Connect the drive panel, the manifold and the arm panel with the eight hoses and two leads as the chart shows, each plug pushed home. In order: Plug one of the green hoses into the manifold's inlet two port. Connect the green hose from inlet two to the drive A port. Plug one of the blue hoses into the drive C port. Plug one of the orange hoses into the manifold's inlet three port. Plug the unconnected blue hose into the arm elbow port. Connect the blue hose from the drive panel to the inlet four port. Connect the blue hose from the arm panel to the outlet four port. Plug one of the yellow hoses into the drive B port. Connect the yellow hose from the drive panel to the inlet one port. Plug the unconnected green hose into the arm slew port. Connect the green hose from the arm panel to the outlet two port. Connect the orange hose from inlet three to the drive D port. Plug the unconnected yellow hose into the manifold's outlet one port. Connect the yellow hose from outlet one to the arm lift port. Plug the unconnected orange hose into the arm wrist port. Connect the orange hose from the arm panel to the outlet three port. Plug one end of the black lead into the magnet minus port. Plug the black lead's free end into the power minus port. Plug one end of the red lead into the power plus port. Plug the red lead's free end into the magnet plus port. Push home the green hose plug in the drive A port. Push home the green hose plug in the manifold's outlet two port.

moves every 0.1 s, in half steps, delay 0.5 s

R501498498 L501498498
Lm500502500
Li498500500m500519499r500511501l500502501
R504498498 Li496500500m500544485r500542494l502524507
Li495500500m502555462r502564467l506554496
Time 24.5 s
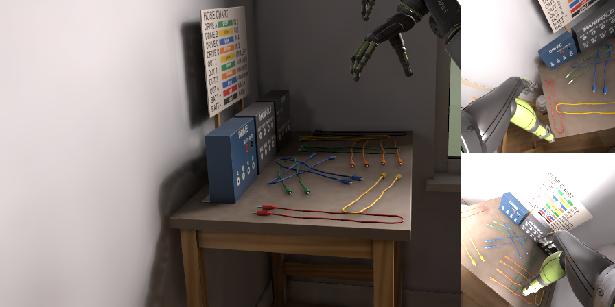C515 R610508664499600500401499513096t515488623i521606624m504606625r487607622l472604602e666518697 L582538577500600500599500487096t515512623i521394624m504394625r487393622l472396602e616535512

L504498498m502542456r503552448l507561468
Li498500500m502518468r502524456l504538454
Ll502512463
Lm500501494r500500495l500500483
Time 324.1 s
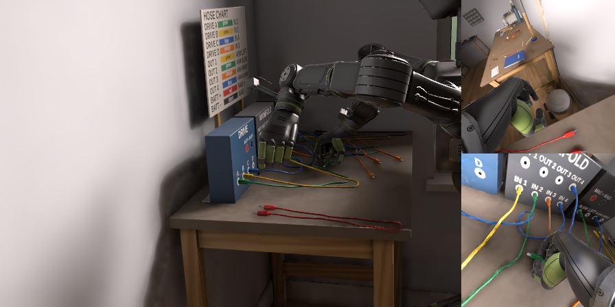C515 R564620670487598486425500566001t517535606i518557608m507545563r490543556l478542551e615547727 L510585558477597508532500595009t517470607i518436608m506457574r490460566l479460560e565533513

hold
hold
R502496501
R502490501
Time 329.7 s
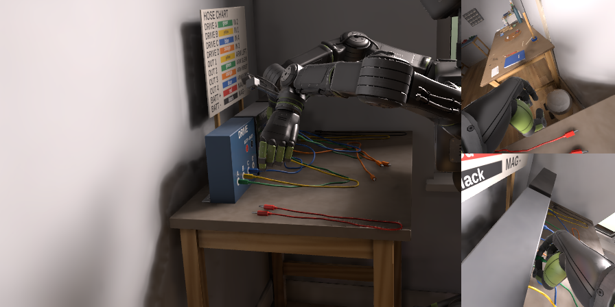C515 R523593678477597505540505591000t515536606i518557609m507545563r490543556l478542551e589533688 L510585558477597508532500595009t517470607i518436608m506457574r490460566l479460560e565534513

R501494503
R499494502
hold
R495496504
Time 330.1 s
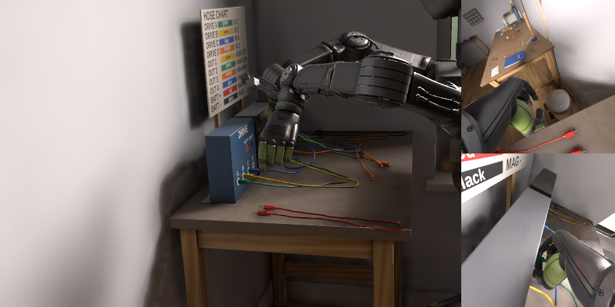C515 R523593678477597505540505591000t515536606i518557609m507545563r490543556l478542551e589533688 L510585558477597508532500595009t517470607i518436608m506457574r490460566l479460560e565534513

R492496505
R494498506
hold
R497498505
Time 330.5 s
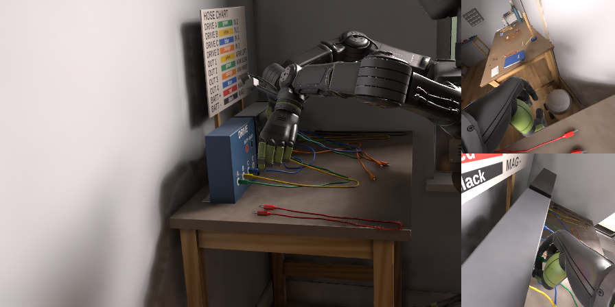C515 R523593678477597505540505591000t515536606i518557609m507545563r490543556l478542551e589533688 L510585558477597508532500595009t517470607i518436608m506457574r490460566l479460560e565534513

hold
hold
R495498504
R494498506
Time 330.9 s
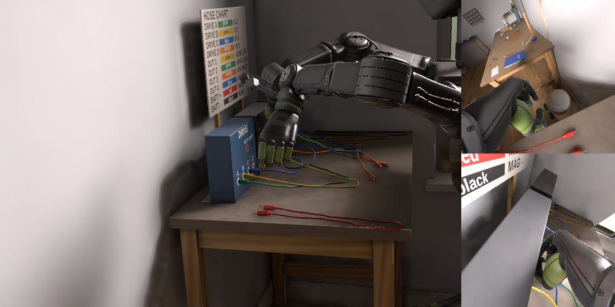C515 R522592678477597505540505591000t516536606i518557609m507545563r490543556l478542551e589533687 L510585558477597508532500595009t517470607i518436608m506457574r490460566l479460560e565534513

R494498506t506515491
R494498506
R494498506
hold
hold
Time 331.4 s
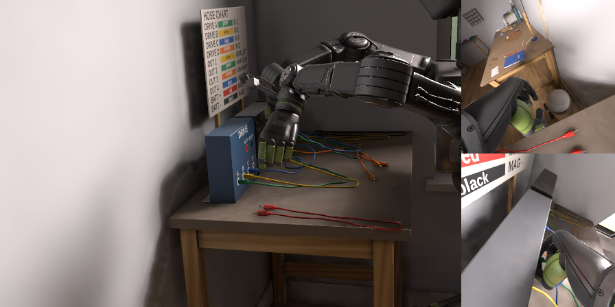C515 R522592678477597505540505591000t516536606i518557609m507545563r490543556l478542551e589533687 L510585558477597508532500595009t517470607i518436608m506457574r490460566l479460560e565534513

hold
hold
R497496505
R494496506
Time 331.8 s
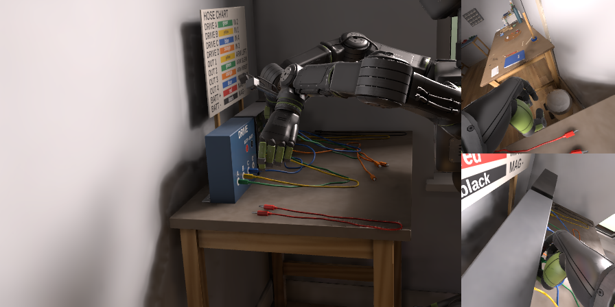C515 R522593678476597505540505591000t516536606i518557609m507545563r490543556l478542551e589534687 L510585558477597508532500595009t517470607i518436608m506457574r490460566l479460560e565534513

hold
hold
hold
R502496504
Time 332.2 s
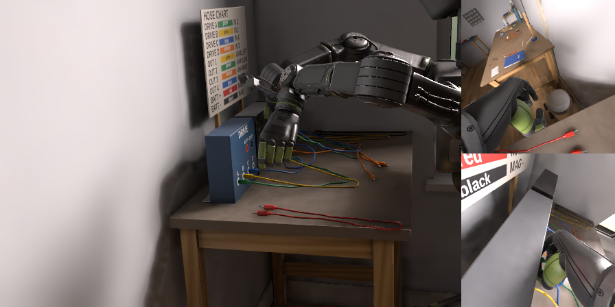C515 R521593678476597505540505591000t516536606i518557609m507545563r490543556l478542551e589534687 L510585558477597508532500595009t517470607i518436608m506457574r490460566l479460560e565534513

R506496501
R506496501
hold
hold
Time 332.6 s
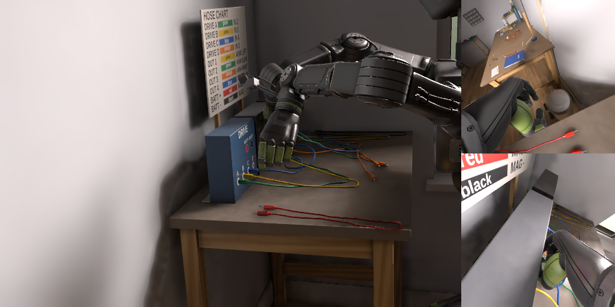C515 R521593679477597505540505591000t516536606i518557609m507545563r490543556l478542551e588534687 L510585558477597508532500595009t517470607i518436608m506457574r490460566l479460560e565534513

R503496502501502503500t502508496i502492495
Rt499500500i500499500
R503496502501500503500t500498500i500502500
Rt500496502i499504500
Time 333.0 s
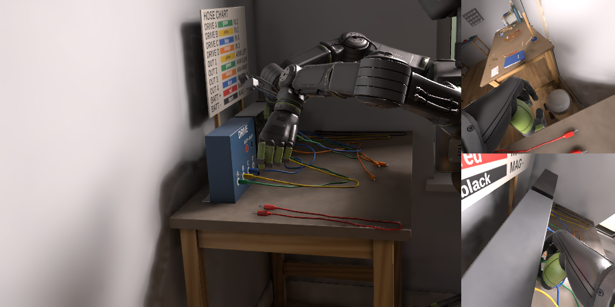C515 R521593678476597505540505591000t518535606i518556609m507545563r490543556l478542551e589533687 L510586558477597508532500595009t517470607i518436608m506457574r490460566l479460560e565534513

R502496501499500497500t501493501i499508499m500499503r500499502l500499501
R502494501t500495500i499507499m500499507r500497503l501497503
R503490499t500499498i500504499m500498507r500499505l500498505
R510482499498500499500t500501499m500499507r500499503
R526474495498496499500i500499500m500500505r500500502l500500502
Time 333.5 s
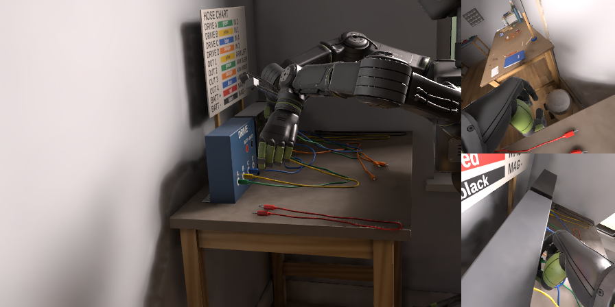C515 R522592679475597506541505591002t517534607i518557609m507545563r490543556l478542551e589533688 L510585558477597508532500595009t517470607i518436608m506457574r490460566l479460560e565534513

R544470489500492500500r500500502l501500502
R561470483500488500500r500500502
R568476480499486497500r500500502
R553482485499490497500m499500501r500500502l500500502
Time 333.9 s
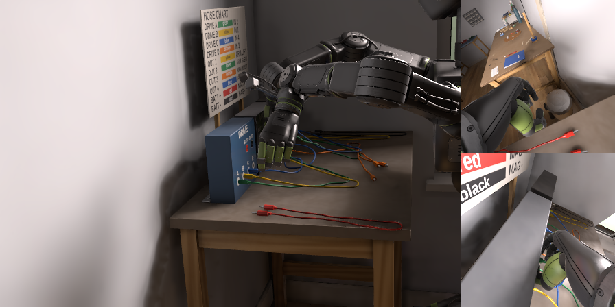C515 R522591679476597506541505591011t517529607i517565608m507544569r490541559l479539554e589533687 L510586558477597508532500595009t517470607i518436608m506457574r490460566l479460560e565534513

R531488491r500500502
R514494496498498499500r500500502l500500502
hold
Rr500499501
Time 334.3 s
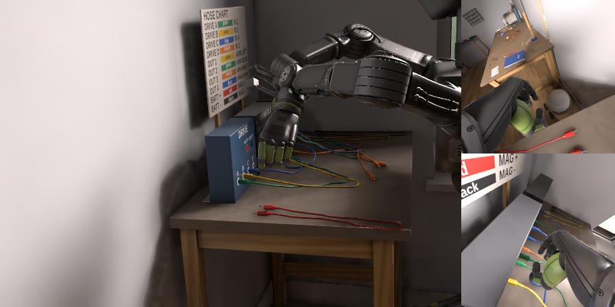C515 R530586676476597504535505593009t518530607i518564608m507543573r490541562l479539557e594527692 L510586558477597508532500595009t517470607i518436608m506457574r490460566l479460560e565534513

Rr500499501
hold
hold
R516500509e507490504 L513500513500492500500t500503500i500497500
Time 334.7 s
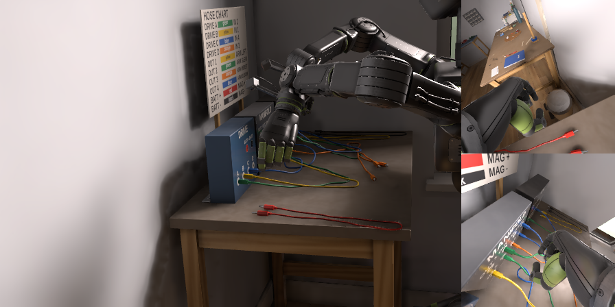C515 R538583673477597502531505595009t518530607i518564608m506543574r490541565l478539559e598523695 L510586558477597508532500595009t517470607i518436608m506457574r490460566l479460560e565534513

R530500520e522476510 L528504528500482500500
R549498538502500501500e539468525 L549510550500470500500i500498500e475476555
R566498553503500499500e550476546 L565514566498458499500e471460580
R577500562503500499500e559484558 L574516576499450497500e474452599
R581502564503500499500 L577518578499448497500e478458603
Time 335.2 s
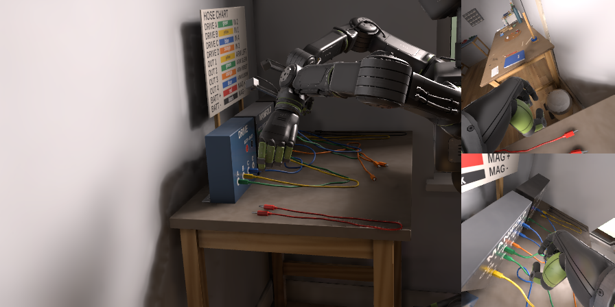C515 R538583674477597502531505595009t518530607i518564608m506543574r490540566l479539559e598523696 L510586558477597507531500595009t517470607i518436608m506457574r490460566l479460560e565534513

R582500562503502499500 L579518579501446498500e479478599
R581500559504502498500 L579520579501446498500e478494592
R579500558504500498500 L579520579502448497500e483502588
R572500554503500499500 L579520579502448497500
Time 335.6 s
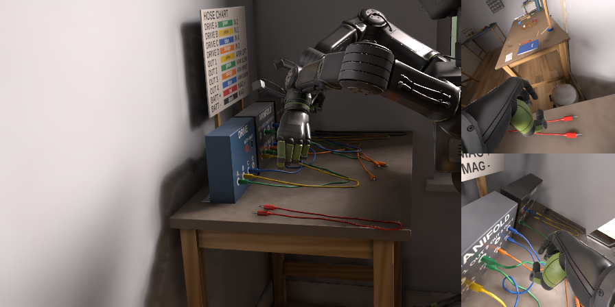C515 R549584682477597504531504595009t518530607i518564608m506543574r490540566l479539559e606518702 L521589570476597501506500600013t517473607i517433608m506457574r490460566l479460560e560528524

R556500540503500499500 L579520579502446497500
R536500526 L577520578501446498500
R517498510 L577520578503446499500
L577520578504446498500
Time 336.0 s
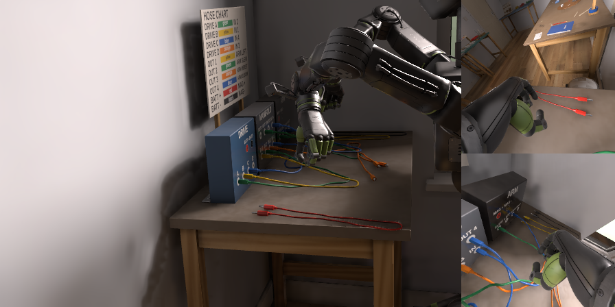C515 R567585696477597506531502595009t518530607i518564608m506543574r490540566l479539559e621516715 L538593587478597492467500594013t517473607i517433608m506457574r490460566l479460560e556523545

L577520578504446498500
L577522578504446498500
L577520578504446498500
L575520577504448500500
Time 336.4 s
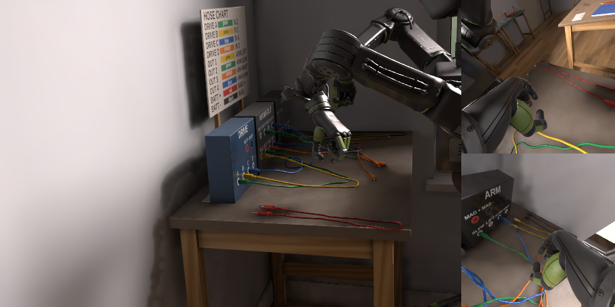C515 R577585705477597507531501595009t518530607i518564608m506543574r490540566l479539559e634519724 L555598604483597484433500574013t517473607i517433608m506457574r490460566l479460560e553525563

L572518575504450500500
L567516567504452498500
L551512551504462498500
L534508534504476500500
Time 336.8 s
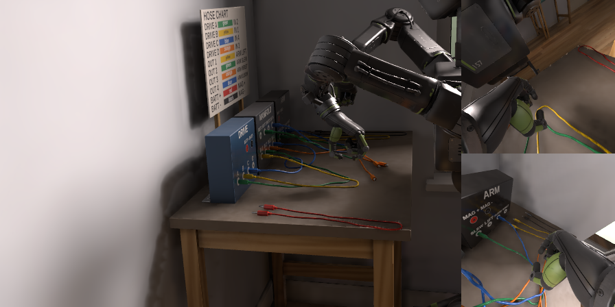C515 R577585705477597507531500595009t518530607i518564608m506543574r490540566l479539559e634519724 L571603621491598480409500542013t517473607i517433608m506457574r490460566l479460560e554528575

L517504515504488500500
L505500503
hold
R501498498 L500498500500500500500
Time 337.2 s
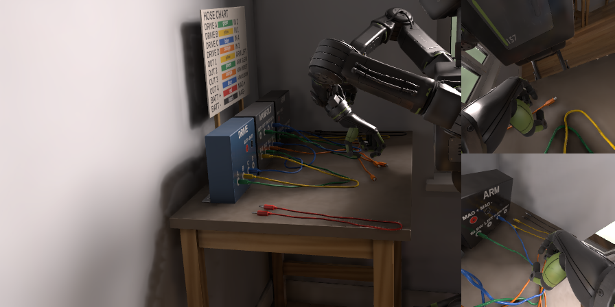C515 R577585705477597507531500595009t518530607i518564608m506543574r490540566l479539559e634519724 L586607636498598479400500508013t517473607i517433608m506457574r490460566l479460560e555531584

L501498498
hold
hold
hold
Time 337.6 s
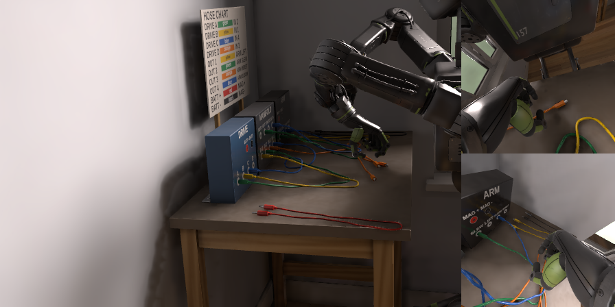C515 R577585705477597507531500595009t518530607i518564608m506543574r490540566l479539559e634519724 L590608639500598481400500500013t517473607i517433608m506457574r490460566l479460560e555531586

hold
hold
R500496496 L500500496
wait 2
L499498497
hold
L500500496
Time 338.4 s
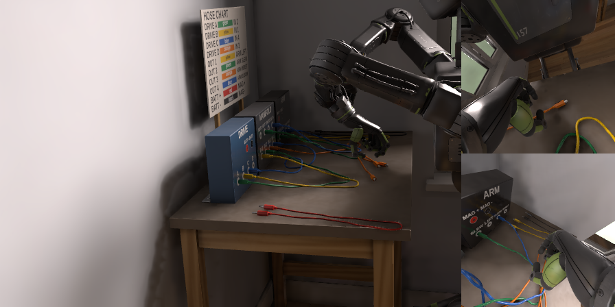C515 R577585705477597507531500595009t518530607i518564608m506543574r490540566l479539559e634519724 L589608639500598481400500500013t517473607i517433608m506457574r490460566l479460560e555531586

L501508487
L500518472500498500500
L500530461
L500538456502498501500e476530465
L500540465e477536472
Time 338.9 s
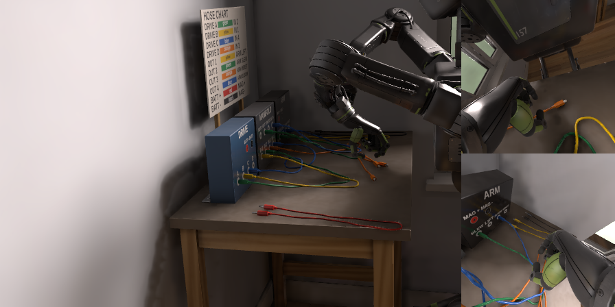C515 R577585704477597507531500595009t518530607i518564608m506543574r490540566l479539559e634519724 L589608639500598481400500500013t517473607i517433608m506457574r490460566l479460560e555531585

L500534481
L501524494
L502516497
L501506498
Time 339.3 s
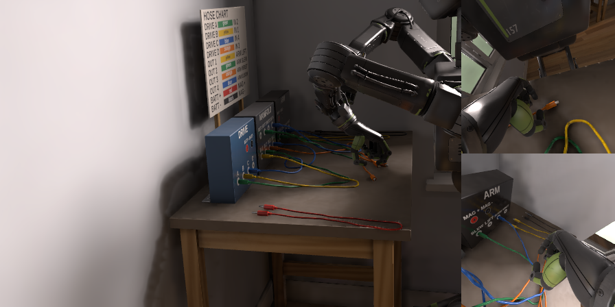C515 R577585704477597507531500595009t518530607i518564608m506543574r490540566l479539559e634519724 L589613633500598481400500499013t517473607i517433608m506457574r490460566l479460560e554532582

hold
hold
Lt500495500i500505500
hold
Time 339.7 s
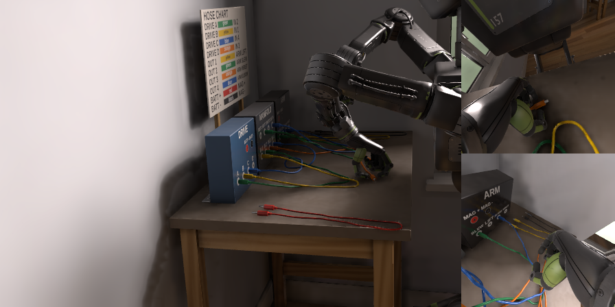C515 R577585705477597507531500595009t518530607i518564608m506543574r490540566l479539559e634519724 L589621630500598481400500499013t517473607i517433608m506457574r490460566l479460560e550538579

Li500505500
Li500505500
Li501505500
Lt500499500i501505500
Lt500497500i501505500
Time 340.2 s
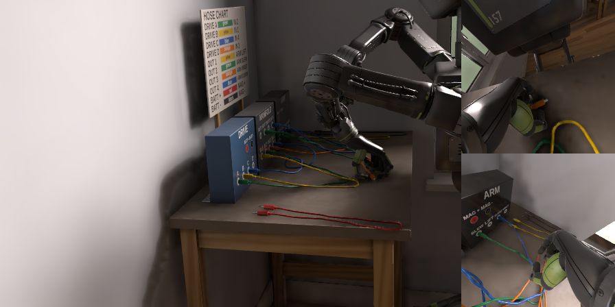C515 R577585704477597507531500595009t518530607i518564608m506543574r490540566l479539559e634519724 L589621629500598481400499499012t517472607i517434608m506457574r490460566l479460560e550538579

Lt500500499i500501499
Lt501495496i501505496m500500499r500500499l500500499
Lt502489493i502510493m500500497r500500497l500500497
Lt502485492i503514492l501500497
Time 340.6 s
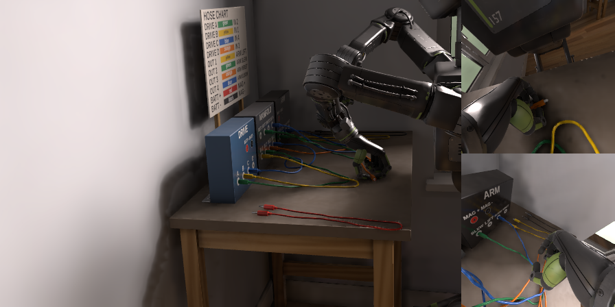C515 R577585704477597507531500595009t518530607i518564608m506543574r490540566l479539559e634519724 L589621630500598481400499499004t517468607i518440608m506457574r490460566l479460560e550538579

Li502513493m500500497r500500497
Lt502486494i503514493m500500497r500500497l501499498
Li503514492m500500497l500500498
Lt502486493m500500497r500500497l500500498
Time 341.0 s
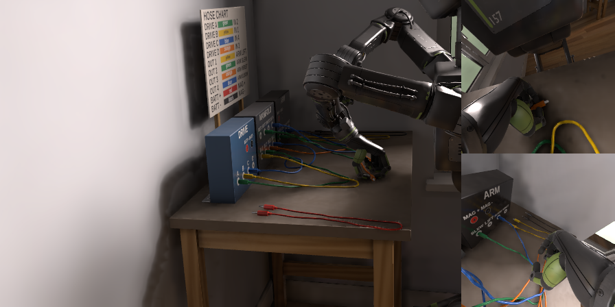C515 R577585704477597507531500595009t518530607i518564608m506543574r490540566l479539559e634519724 L589621630500598481400499499003t517467606i519443608m506457574r490460566l479460560e550538579

Lm500500497r500500497l500500498
hold
L501496498m500500497r500499498l500499498
L501492498
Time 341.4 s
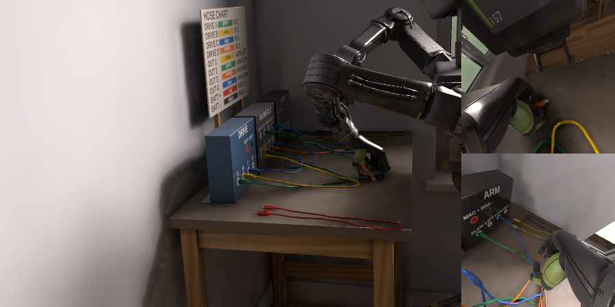C515 R577585704477597507531500595009t518530607i518564608m506543574r490540566l479539559e634519724 L589621630500598481400499499000t518465605i519444607m507456570r490460562l479460556e550538579

L499480497
L497466498500504500500m500499498r500499499l500499498
L488450500500512500500
L476436502500522500500
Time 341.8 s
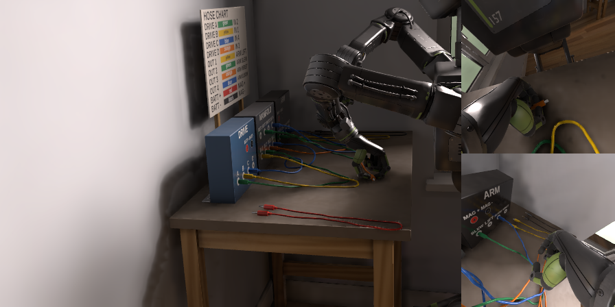C515 R577585704477597507531500595009t518530607i518564608m506543574r490540566l479539559e634519724 L589621630500598481400499499000t518465606i519444608m507456566r490460559l479460554e550538579

L463434504500534500500r499499499
L453446505502544501500
L446464505501548503500
L441482505501552503500
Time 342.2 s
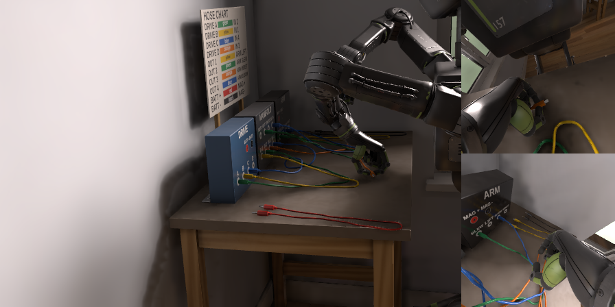C515 R577585704477597507531500595009t518530607i518564608m506543574r490540566l479539559e634519724 L588617630500598481400500500000t518465606i519444608m507456564r490459557l478459552e551536578

L441494505501554503500
L440498504502556501500
L440500504502556501500
L440500504501556503500
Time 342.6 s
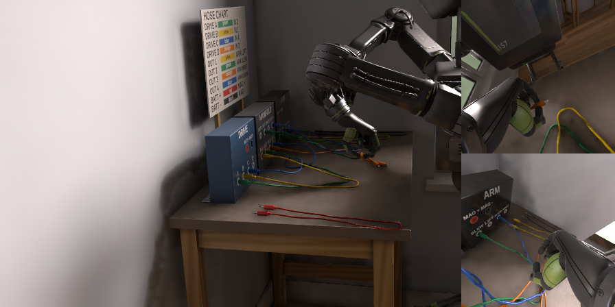C515 R577585704477597507531500595009t518530607i518564608m506543574r490540566l479539559e634519724 L581604631495598483403499523001t518465606i519444608m507455563r490458556l478458551e553532580

L439500506501556503500e500520519
L439500506502556501500e498520511
L440502504502556501500e497518505
L438500503503556502500e496512500
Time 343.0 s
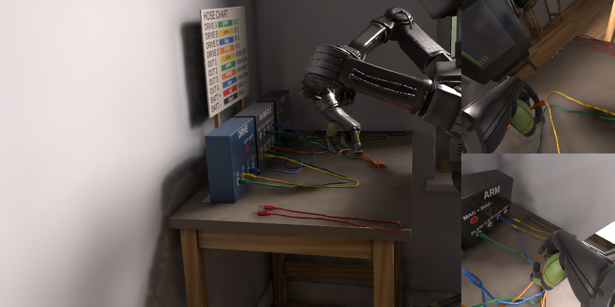C515 R577585705477597507531500595009t518530607i518564608m506543574r490540566l479539559e634519724 L567602632488598487420498559001t518465606i519444608m507455563r490458556l478458551e554534586

L437500505503556502500e501494498
L439502506502556501500e507480500
L441508505502554501500e505482496
L442518503502550501500e496498491
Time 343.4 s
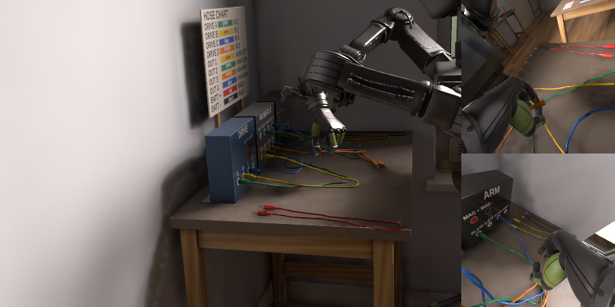C515 R577585705477597507531500595009t518530607i518564608m506543574r490540566l479539559e634519724 L553602634484599494450498587001t518465606i519444608m507455563r490458556l478458551e554538589

L448528502503544499500
L457532502503536499500
L468526502502526501500
L482514503502514501500
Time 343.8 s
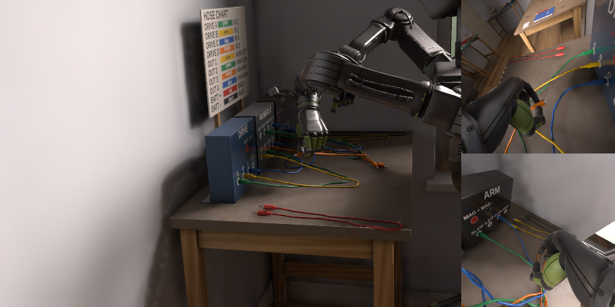C515 R577585704477597507531500595009t518530607i518564608m506543574r490540566l479539559e634519724 L540602635483599502490496599001t518465606i519444608m507455563r490458556l478458551e554537589

L491504499
L497500498
hold
Lt501485492i503515491r500499499
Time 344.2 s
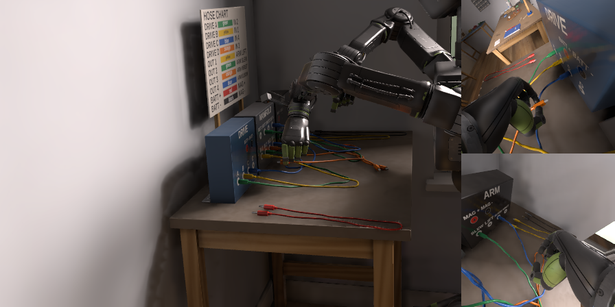C515 R577585704477597507531500595009t518530607i518564608m506543574r490540566l479539559e634519724 L528608637486599508523495597001t518465606i519444608m507455563r490458556l478458551e553538587

hold
hold
L487496502500502500500
L473496507500504500500
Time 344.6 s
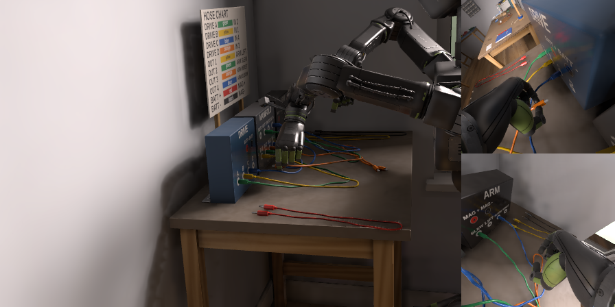C515 R577585705477597507531500595009t518530607i518564608m506543574r490540566l479539559e634519724 L525610637486599510529495596001t518465606i519444608m507455563r490458556l478458551e552540587

L462498510499506497500
L458498512e501524514
L461498512e499532513
L470498508500502500500e498528511
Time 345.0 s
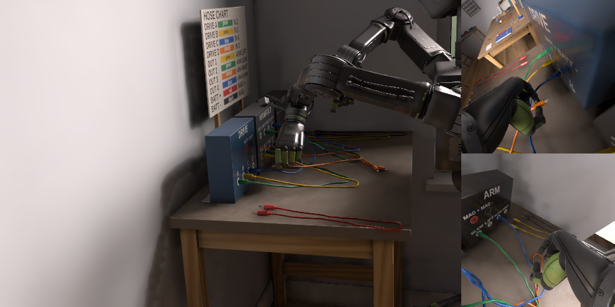C515 R577585704477597507531500595009t518530607i518564608m506543574r490540566l479539559e634519724 L525610637486599510529495596000t518465606i519444608m507455563r490457556l478458550e552540587

L479496504e498522508
L485496503e499518506
L489498503e500518504
L492498502e500514504
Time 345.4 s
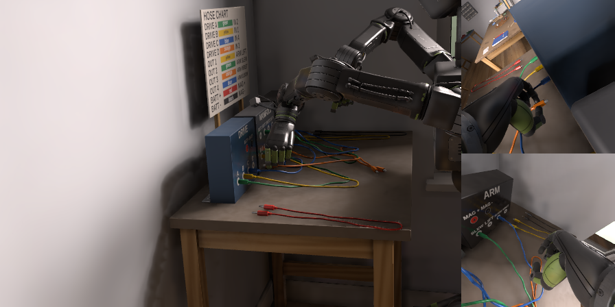C515 R577585705477597507531500595009t518530607i518564608m506543574r490540566l479539559e634519724 L518610640488599509532495595000t518465606i519444608m507455563r490457556l478458550e553543589

L493498500e500512504
L493498500e500512504
hold
hold
